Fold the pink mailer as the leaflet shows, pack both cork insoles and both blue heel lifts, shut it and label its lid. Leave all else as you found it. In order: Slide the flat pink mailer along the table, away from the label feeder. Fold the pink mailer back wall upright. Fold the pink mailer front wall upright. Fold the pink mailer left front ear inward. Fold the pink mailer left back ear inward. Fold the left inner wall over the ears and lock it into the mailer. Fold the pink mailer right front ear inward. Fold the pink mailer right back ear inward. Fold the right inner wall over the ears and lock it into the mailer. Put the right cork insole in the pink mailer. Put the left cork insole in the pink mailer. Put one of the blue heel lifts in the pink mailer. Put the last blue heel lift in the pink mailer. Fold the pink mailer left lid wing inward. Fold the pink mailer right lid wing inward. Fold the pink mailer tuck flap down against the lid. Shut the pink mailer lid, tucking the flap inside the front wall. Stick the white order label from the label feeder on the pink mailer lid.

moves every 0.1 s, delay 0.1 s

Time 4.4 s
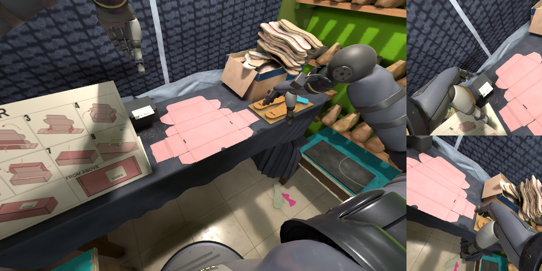C547 R563580354500600500464500593096t515488623i521606624m504606625r487607622l472604602e624575287 L458539356500600500536500407096t515512623i521394624m504394625r487393622l472396602e410519282 E479547

hold
R500498500 L500498500
R500494500e500494500 L500494500e500494500
R500487500e500487500 L500487500e499487500
R500481499e500481499 L500481499e499481500
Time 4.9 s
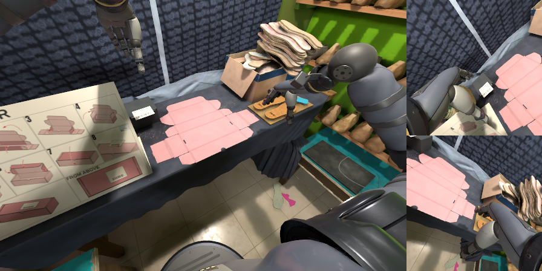C547 R563580354500600500464500593096t515488623i521606624m504606625r487607622l472604602e624575287 L458539356500600500536500407096t515512623i521394624m504394625r487393622l472396602e410519282 E479547

R500477499e500478500 L499477499e500478500
R500473500e501474502 L499473500e502476499
R500476500e501477502 L500476500e501478500
R500478500e500478501 L500478500e501479500
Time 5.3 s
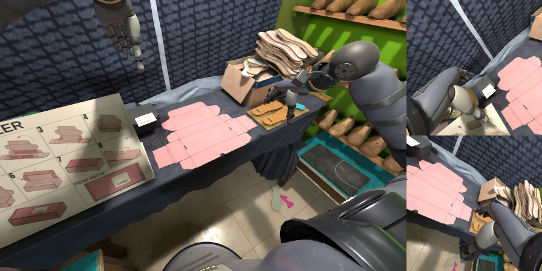C547 R564578354500600500464500593096t515488623i521606624m504606625r487607622l472604602e624573288 L458537356500600500536500407096t515512623i521394624m504394625r487393622l472396602e411518282 E479547

R499480500e500480500 L500481500e500480500
R500480500e500480500 L500480500e500480500
R500481500e500482499 L500481499e499481500
R500481500e500481500 L500480499e499480500
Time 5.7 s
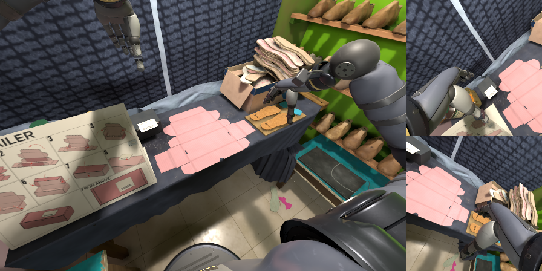C547 R563578354500600500464500593096t515488623i521606624m504606625r487607622l472604602e624574288 L458537356500600500536500407096t515512623i521394624m504394625r487393622l472396602e411519282 E479547

R500480499e500480500 L500480500e500480500
R500479499e500480500 L500480500e500480500
R500479500e500479500 L500480500e500480500
R500479500e500479500 L500479500e500480500
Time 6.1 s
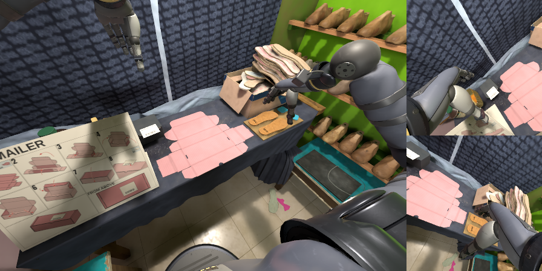C547 R563578353500600500464500593096t515488623i521606624m504606625r487607622l472604602e624574288 L458537356500600500536500407096t515512623i521394624m504394625r487393622l472396602e411519282 E479547

R500481500e500480500 L500480500e500480500
R499481500e500481500 L500481500e499481500
R499482500e499482499 L500482500e499481500
R500486500e499485498 L499486500e497482500
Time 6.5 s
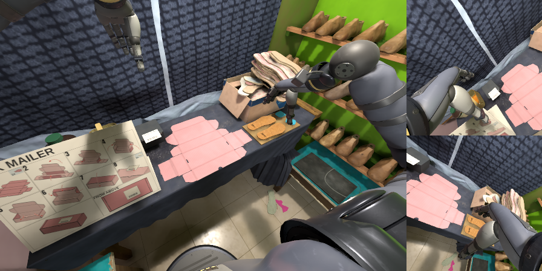C547 R563579354500600500464500593096t515488623i521606624m504606625r487607622l472604602e624573287 L458538356500600500536500407096t515512623i521394624m504394625r487393622l472396602e410518282 E479547

R500492500 L499492499
hold
hold
R500499500
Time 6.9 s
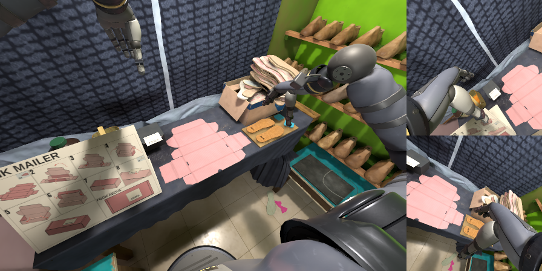C547 R563580354500600500464500593096t515488623i521606624m504606625r487607622l472604602e624574287 L458539356500600500536500407096t515512623i521394624m504394625r487393622l472396602e410518282 E479547

hold
hold
L500499500 B499500501
B497500506
B494500514
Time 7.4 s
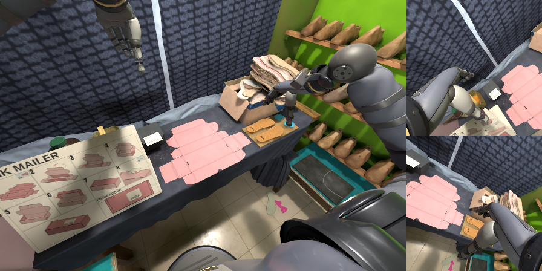C547 R563580354500600500464500593096t515488623i521606624m504606625r487607622l472604602e624574287 L458539356500600500536500407096t515512623i521394624m504394625r487393622l472396602e410518282 E479547

B490500522
B485500529
R499499499 L499499498 B482499536
L499499498 B479499543
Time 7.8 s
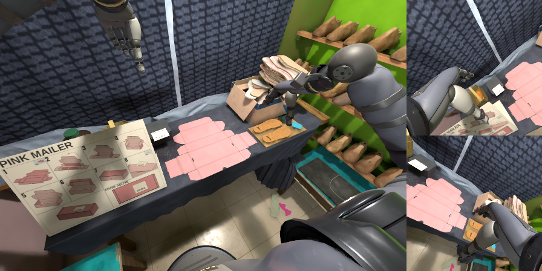C547 R563580353500600500464500593096t515488623i521606624m504606625r487607622l472604602e625574286 L458539356500600500536500407096t515512623i521394624m504394625r487393622l472396602e411518284 E479547

B475499549
R499499500 L499500499 B472499554
B470498561
B468498567
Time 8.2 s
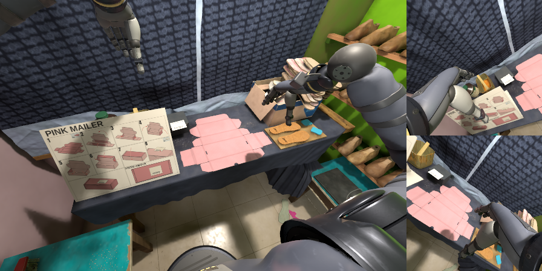C547 R563580354500600500464500593096t515488623i521606624m504606625r487607622l472604602e625574286 L458539356500600500536500407096t515512623i521394624m504394625r487393622l472396602e411518286 E479547

B465498570
B463497573
R500500499 B461497577
L500499499 B460497579
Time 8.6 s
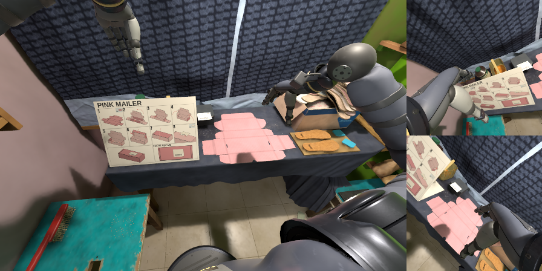C547 R563580354500600500464500593096t515488623i521606624m504606625r487607622l472604602e624573287 L458539356500600500536500407096t515512623i521394624m504394625r487393622l472396602e410518282 E479547

B459497581
B458497584
B458496584
B458496584
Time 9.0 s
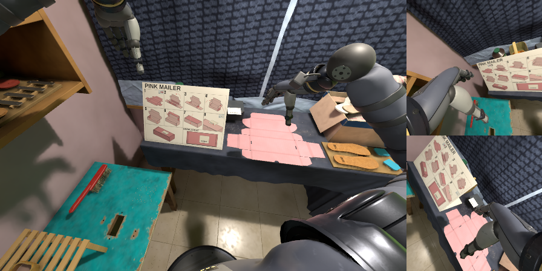C547 R563580354500600500464500593096t515488623i521606624m504606625r487607622l472604602e624573287 L458539356500600500536500407096t515512623i521394624m504394625r487393622l472396602e410518282 E479547

B458496582
B459497579
B460497578
B461497577
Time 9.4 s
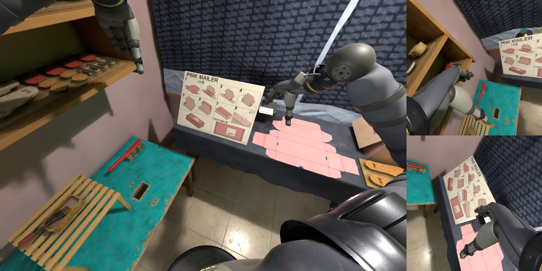C547 R563580354501600500464500593096t515488623i521606624m504606625r487607622l472604602e626573286 L458539356500600500536500407096t515512623i521394624m504394625r487393622l472396602e411518287 E479547

B463497575
B465497570
B467497564
L501500500 B470498558
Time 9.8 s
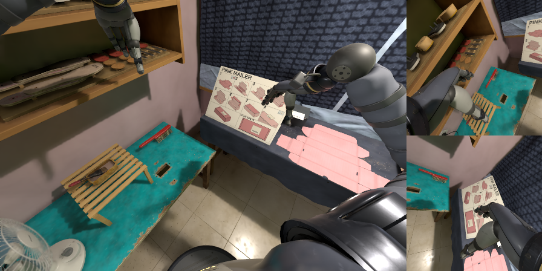C547 R563580354501600500464500593096t515488623i521606624m504606625r487607622l472604602e626573286 L458539356500600500536500407096t515512623i521394624m504394625r487393622l472396602e411518286 E479547

B473498553
B476498548
R501500501 B479498542
L500500501 B483499534
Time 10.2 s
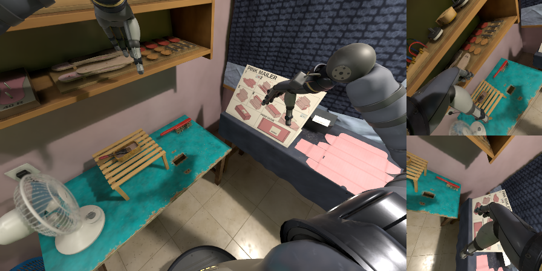C547 R563580354501600500464500593096t515488623i521606624m504606625r487607622l472604602e624573288 L458539356500600500536500407096t515512623i521394624m504394625r487393622l472396602e410518282 E479547

R501500500 L501500501 B486499528
B489499522
L501500501 B493499515
R501500500 L501500501
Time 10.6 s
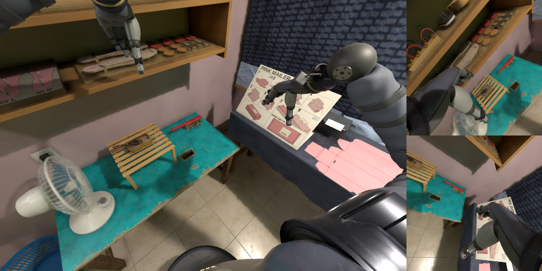C547 R563580354500600500464500593096t515488623i521606624m504606625r487607622l472604602e624574288 L458538356500600500536500407096t515512623i521394624m504394625r487393622l472396602e410518283 E479547

B496499499
B489499488
B480499473
R502498495 B472500455
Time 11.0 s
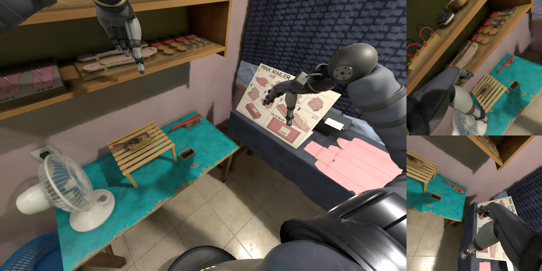C547 R564580353501600500464501593096t515488623i521606624m504606625r487607622l472604602e625574286 L458539356500600500536499407096t515512623i521394624m504394625r487393622l472396602e411518281 E479547

R503498495 L504497495 B463501441
B456502430
R502500499 L503499499 B451503423
R501499498 B448504417
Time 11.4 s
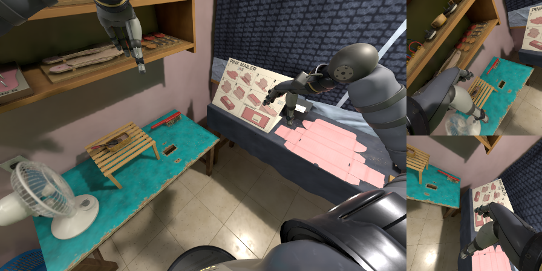C547 R564580353500600500464500593096t515488623i521606624m504606625r487607622l472604602e624575286 L459539356500600500536500407096t515512623i521394624m504394625r487393622l472396602e410518282 E479547

B445505415
B443505415
B444506417
B446505421
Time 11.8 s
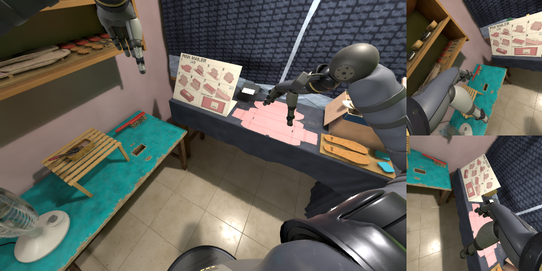C547 R564580353500600500464500593096t515488623i521606624m504606625r487607622l472604602e620575293 L459539356500600500536500407096t515512623i521394624m504394625r487393622l472396602e407518282 E479547

B450505429
B455504438
B462504447
R497500501 L497501501 B470503460
